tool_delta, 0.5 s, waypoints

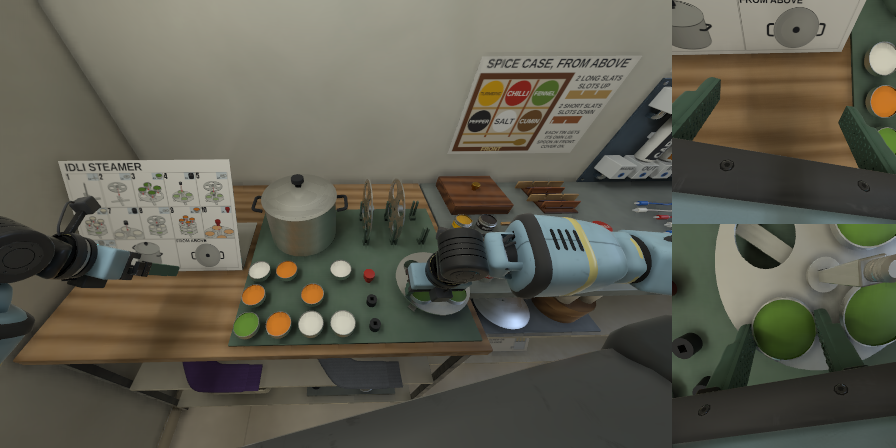R 205 514 292, 0 97 24, 100 0 1, 54. L -390 409 291, 12 86 49, 97 0 -23, 110. Base. Head -12 45. Camera 572, 0 71 71, 100 0 0

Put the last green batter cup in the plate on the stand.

R500500500500500500516 L501500500 B500500500
